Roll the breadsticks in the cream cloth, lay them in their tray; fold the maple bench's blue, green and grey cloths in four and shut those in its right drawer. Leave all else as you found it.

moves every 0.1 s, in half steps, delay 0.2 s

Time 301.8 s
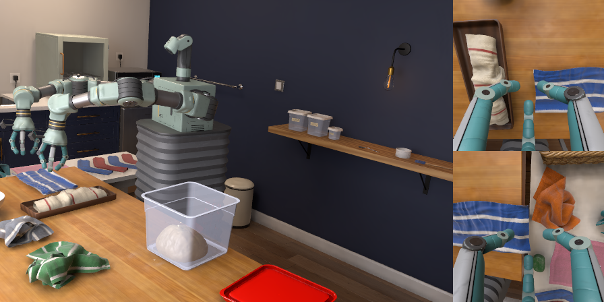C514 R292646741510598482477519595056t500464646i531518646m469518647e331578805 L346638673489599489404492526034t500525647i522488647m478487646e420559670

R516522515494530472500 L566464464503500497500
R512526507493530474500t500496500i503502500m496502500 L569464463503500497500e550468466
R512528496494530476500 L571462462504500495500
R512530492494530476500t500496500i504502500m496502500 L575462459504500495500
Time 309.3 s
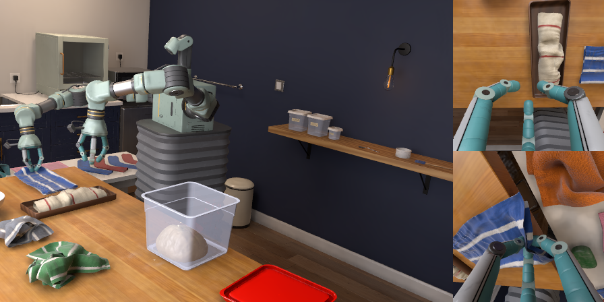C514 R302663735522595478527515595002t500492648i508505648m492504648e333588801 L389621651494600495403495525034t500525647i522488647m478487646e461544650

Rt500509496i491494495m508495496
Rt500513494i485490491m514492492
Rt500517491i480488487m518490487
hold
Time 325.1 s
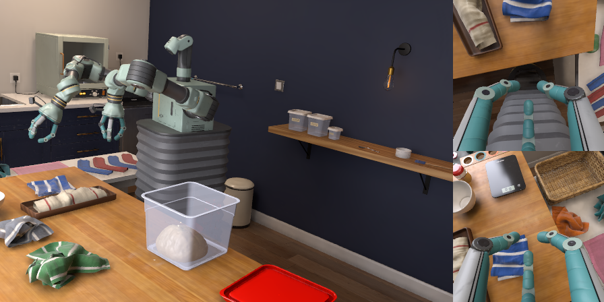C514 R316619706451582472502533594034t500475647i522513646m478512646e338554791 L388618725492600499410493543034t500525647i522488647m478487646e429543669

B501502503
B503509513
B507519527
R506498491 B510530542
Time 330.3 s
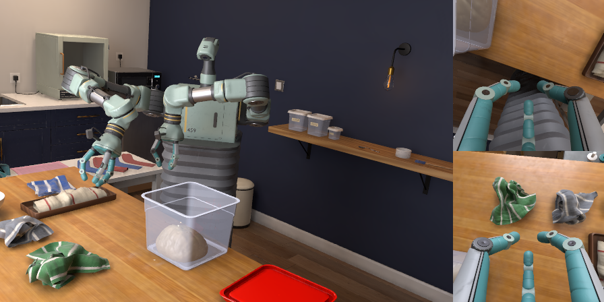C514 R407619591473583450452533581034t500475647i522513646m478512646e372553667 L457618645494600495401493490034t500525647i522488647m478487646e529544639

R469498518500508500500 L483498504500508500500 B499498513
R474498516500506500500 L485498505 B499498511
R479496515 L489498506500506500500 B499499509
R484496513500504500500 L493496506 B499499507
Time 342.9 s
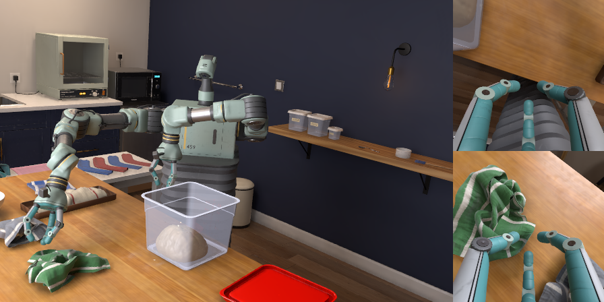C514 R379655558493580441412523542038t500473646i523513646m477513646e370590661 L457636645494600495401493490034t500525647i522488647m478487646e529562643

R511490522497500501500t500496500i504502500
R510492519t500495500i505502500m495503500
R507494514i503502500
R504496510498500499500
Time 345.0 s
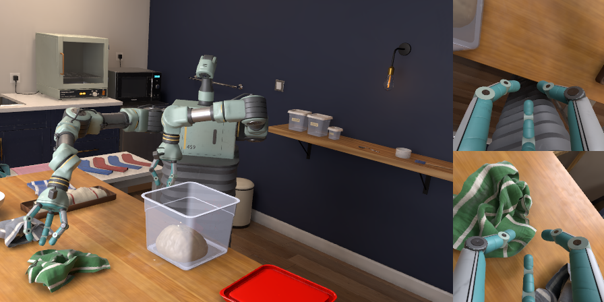C514 R380655554491580440402505521052t500466647i529517647m470517647e375590657 L457636645494600495401493490034t500525647i522488647m478487646e529562643

R501512487502488512500
R501518496
R502520501
R503522503
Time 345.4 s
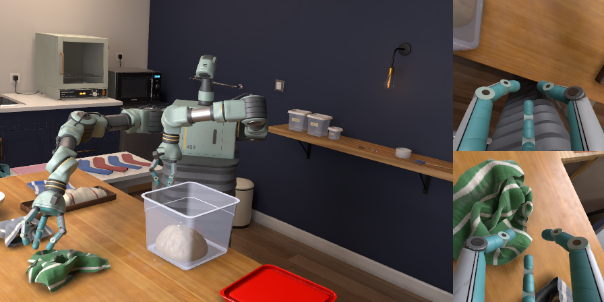C514 R379656549490580441401495510052t500466647i529517647m470517647e379592653 L457636645494600495401493490034t500525647i522488647m478487646e529562643

R503520503t500501500i499499500m501499500
R503514503t500505498i494497498m506497498
R502508505t500504500i497498500m503498500
R501502509t500502499i498499499m502499499
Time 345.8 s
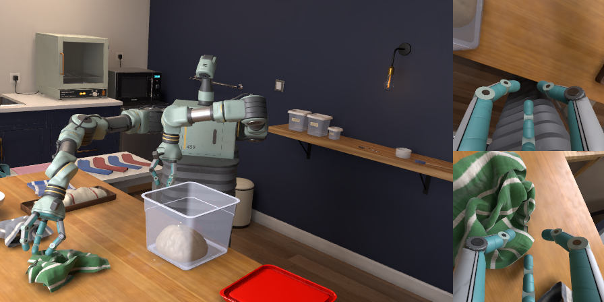C514 R379660549490580441401495510051t500467647i529517647m471517647e380595653 L457636645494600495401493490034t500525647i522488647m478487646e529562643

R500500511t500504499i494496498m506497498
R500500511t500504500i496498500m504498500
R500500511t500503501m502499501
R498500510t500502501i498499501m501499501
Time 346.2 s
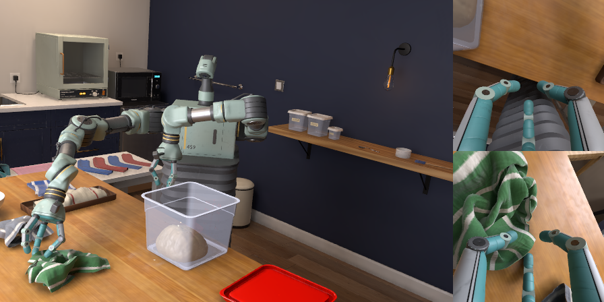C514 R379661550490580441401495510039t500472645i523513645m476514645e379595653 L457636645494600495401493490034t500525647i522488647m478487646e529562643

R498500510t500504501i497498501m503498501
R501500509t500505500i497498500
R501500509t500505500i496498500m504498500
R501500509t500505500i496497500m505497500
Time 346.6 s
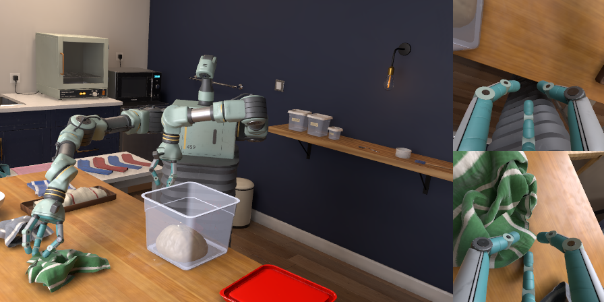C514 R378662551490580441401495510032t500476647i520512647m478512647e378595654 L457636645494600495401493490034t500525647i522488647m478487646e529562643

R500500511t500505500i496498500m505497500
R501500509503500499500t500505500i496498500m504497500
R501500509t500505500i496498500m505497500
R501498509t500504500i496497500m505497500
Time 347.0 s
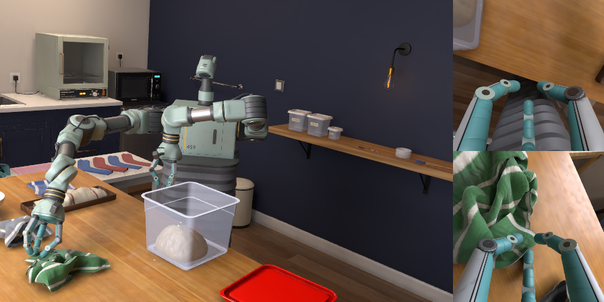C514 R378663552490580441401495510020t500482647i516509647m484509647e377595655 L457636645494600495401493490034t500525647i522488647m478487646e529562643

R501500509502500501500t500504499i495497498m505497498
R499498508502500501500t500508496i490494494m510494494
R499500508t500511494i487492492m514492492
R499500508503500499500t500509496m511494494
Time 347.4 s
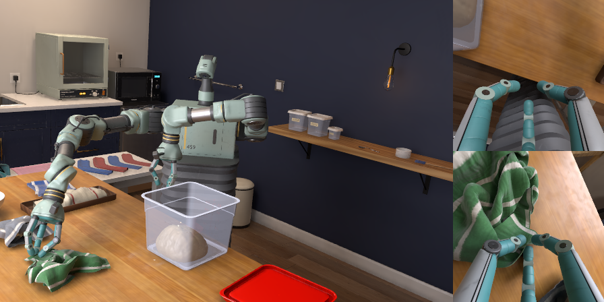C514 R377663552490581442401495510008t500488646i511506646m489506646e377595655 L457636645494600495401493490034t500525647i522488647m478487646e529562643

R501500509i493496497
hold
R502498507502500501500
Rt500508496
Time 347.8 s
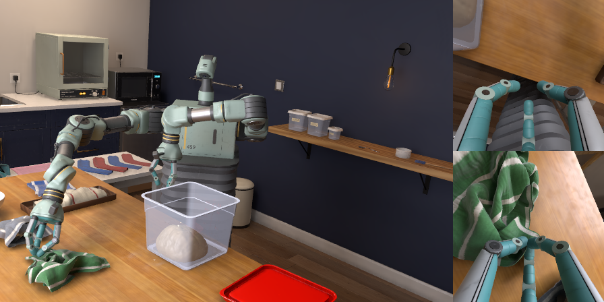C514 R377664553490582443401495510000t500490645i505503643m493505644e377596655 L457636645494600495401493490034t500525647i522488647m478487646e529562643

Rt500509496
R503496503
Ri493496496m509493494
Rm510493494
hold
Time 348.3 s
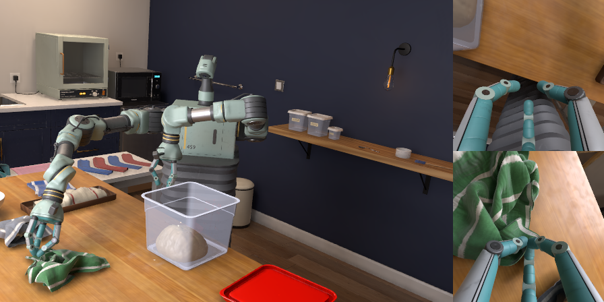C514 R377664553490582444401495510000t500491646i504503643m493505644e377596655 L457636645494600495401493490034t500525647i522488647m478487646e529562643

R503492503
R506486502
R508478501502500501500
R510472502t500509495
R512466503
R512460503502500501500
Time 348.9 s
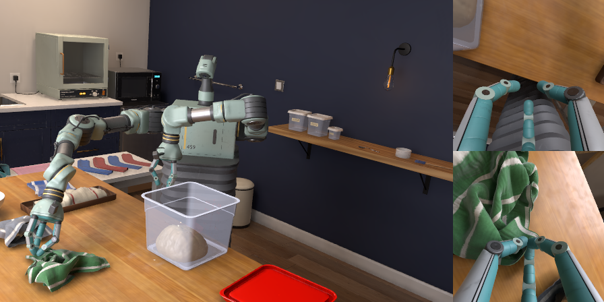C514 R377662553490582444401495510000t500491646i504503643m493505645e377594655 L457636645494600495401493490034t500525647i522488647m478487646e529562643

R514454503504502501500
R515446506
R520438508504504500500
R523426511503504499500
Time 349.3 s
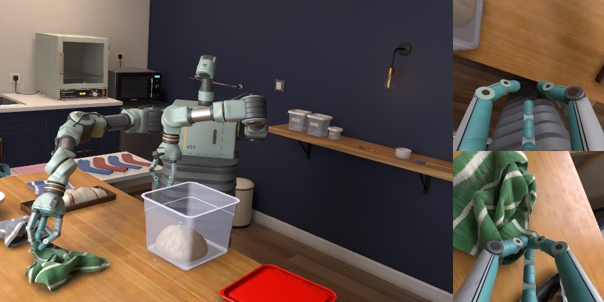C514 R378657553490583445401494510000t500491646i504503643m493505644e378590654 L457636645494600495401493490034t500525647i522488647m478487646e529562643

R528418516503506499500
R529412520503508499500
R530412523503508497500
R531416521503508497500
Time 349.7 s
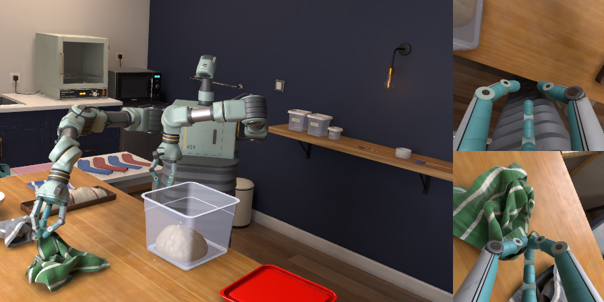C514 R382646554489584447401495513000t500491646i504503643m493505644e378582655 L457636645494600495401493490034t500525647i522488647m478487646e529562643

R527426519503506497500
R524438516503506499500
R516456513503504499500
R512472509
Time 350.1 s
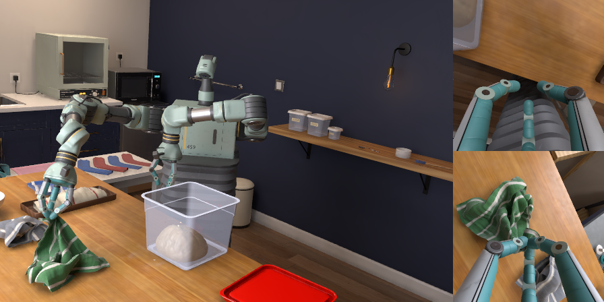C514 R386633557488585449401496517000t500491646i504503643m494505644e379575657 L457636645494600495401493490034t500525647i522488647m478487646e529562643

hold
hold
hold
hold
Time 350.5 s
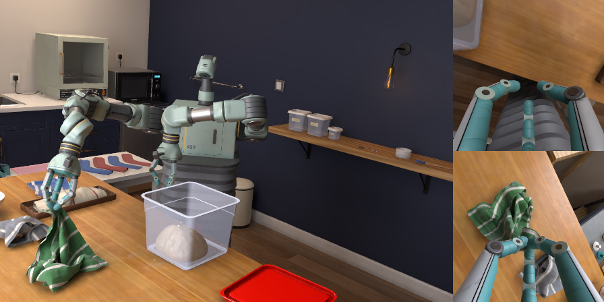C514 R387629558488586450402496518000t500491646i504503643m494505644e379573657 L457636645494600495401493490034t500525647i522488647m478487646e529562643

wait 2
R506480507 L501496503499498502500t500501500i501499500
R513462511502500501500 L499494504497498503500m499499500
R519440518506502502500 L498490506495496507500
R525424523507502503500 L498488506493496508500t500501500i501499500
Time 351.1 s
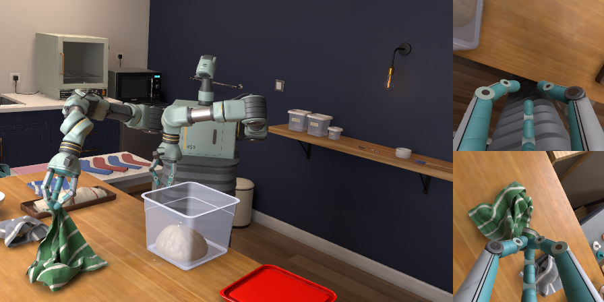C514 R388627559488586450402496518000t500491646i504503643m494505644e379571658 L456636645493600494401493490036t500526647i522487647m478487646e529562643

R528410526507502503500 L498486506493494508500
R531400530507502503500 L495484507492492510500t500501500i501500500m499499500
R532396532509502504500 L493482506491492512500i501500500
R534394533509502504500 L491482505489492511500t500501500
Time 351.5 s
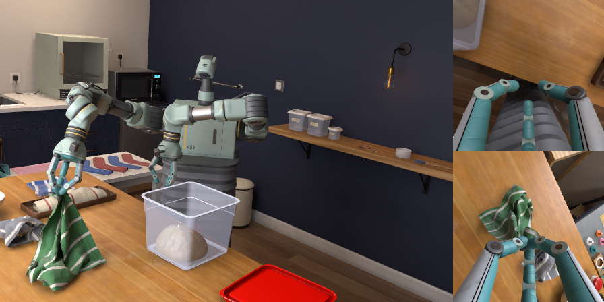C514 R392614562486587453402494519000t500491646i504503643m494506644e382563659 L456634646489599490402488487038t500527647i523486647m477486646e530561643

R534398535509500504500 L493482506489492511500
R535402536510500502500 L491484505491494512500t500502500i502499500m499500500
R533408537510502502500 L491482507490494513500
R531412540510502502500 L489482506490494513500t500502500i502499500m498499500
